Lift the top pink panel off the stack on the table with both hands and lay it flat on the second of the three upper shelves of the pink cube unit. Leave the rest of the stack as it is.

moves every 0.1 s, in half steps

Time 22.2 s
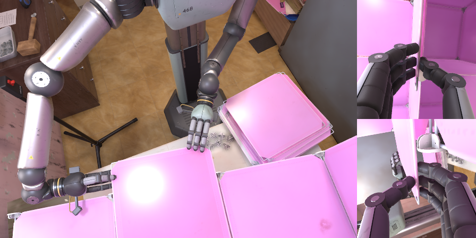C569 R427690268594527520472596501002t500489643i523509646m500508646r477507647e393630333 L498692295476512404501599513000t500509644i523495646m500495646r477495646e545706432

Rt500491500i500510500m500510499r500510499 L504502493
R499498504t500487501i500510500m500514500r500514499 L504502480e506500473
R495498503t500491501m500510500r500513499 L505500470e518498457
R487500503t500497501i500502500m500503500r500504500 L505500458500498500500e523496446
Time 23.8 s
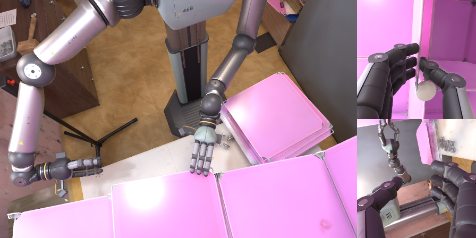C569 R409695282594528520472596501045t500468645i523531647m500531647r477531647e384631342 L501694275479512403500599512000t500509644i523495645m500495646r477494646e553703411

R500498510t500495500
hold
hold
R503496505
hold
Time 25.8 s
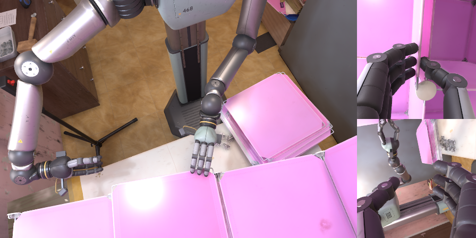C569 R409695283594528520471596501052t500464645i523534647m500534647r477534647e382630343 L501694275479512403500599512001t500512645i523493646m500493646r477493647e554703411

L504498511t500503499i500496500m500495500r500495500
L505498522t500501500i500497500m500497500r500497500
L507498532t500504500i500495500m500495500r500494500
L509496541502498500500t500502500m500497500r500497500
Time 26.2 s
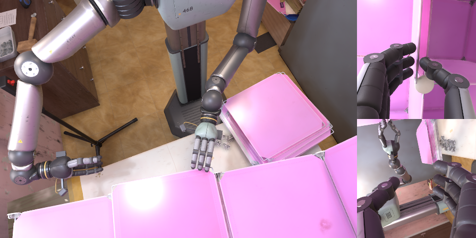C569 R409695283594528520471596501052t500464645i523534647m500534647r477534647e382630344 L502694280479512403500599512008t500514644i523489646m500489646r477488647e555704414

L515496551502498498500t500506501i500494501m500494501r500494500
L522498558505498497500t500503501i500497501m500497501r500498500
L531498564509498498500t500506500i500494500m500495500r500495500
L536498566511498496500t500502500i500497500m500498500r500498500
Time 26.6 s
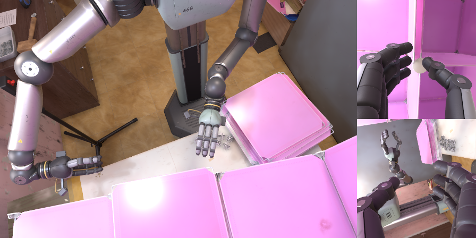C569 R409695283594528520472596501052t500464645i523534647m500534647r477534647e382630343 L507693293480518404502598518017t500519645i523484646m500484647r477484647e558706424

L539498562513496497500t500505500i500495500m500495500r500495500
L537496555513496497500t500502500i500498500m500498500r500498500
L533498544511496496500t500505500i500495500m500495500r500495500
L531498536511496496500t500502500i500498500m500498500r500498500
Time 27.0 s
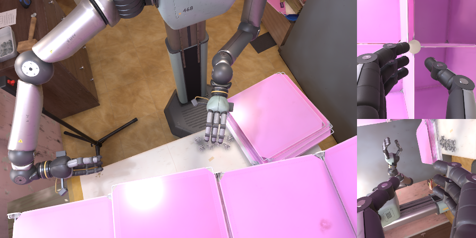C569 R409695283594528520471596501052t500464645i523534647m500534647r477534647e382630343 L515693304484527405504596527025t500523645i523480646m500480647r477480647e561707433

L525498526509498498500t500505500i500495500m500495500r500496500
L516498518505498497500t500507500i500493500m500493500r500493500
L510498510502498498500t500510500i500490500m500490500r500490500
Lt500512500i500489500m500489500r500489500
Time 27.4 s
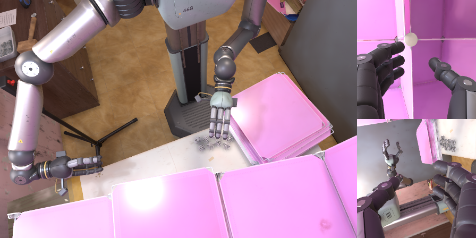C569 R409695283594528520471596501052t500464645i523534647m500534647r477534647e382630343 L518693307485531406505595530041t500530645i523472646m500472647r477472647e562708436

Lt500508500
hold
hold
hold
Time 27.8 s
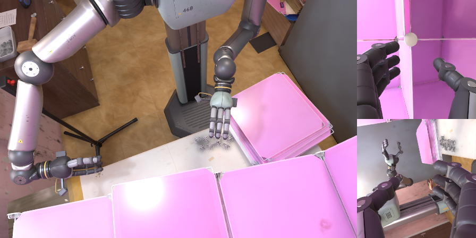C569 R409695283594528520471596501052t500464645i523534647m500534647r477534647e382630343 L518693307485531406505595530052t500536645i523466646m500466647r477466647e562708436

hold
hold
hold
hold
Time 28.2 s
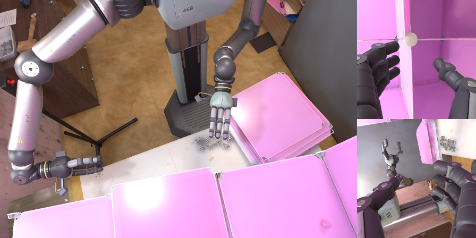C569 R409695283594528520471596501052t500464645i523534647m500534647r477534647e382630343 L518693307485531406505595530053t500536645i523466646m500466647r477466647e562708436

hold
hold
hold
hold
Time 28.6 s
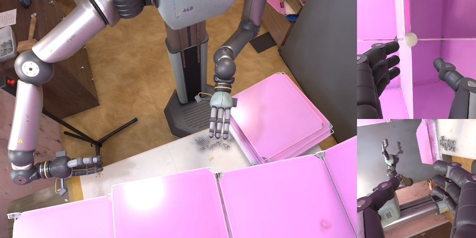C569 R409695283594528520471596501052t500464645i523534647m500534647r477534647e382630343 L518693307485531406505595530053t500536645i523466646m500466647r477466647e562708436

done
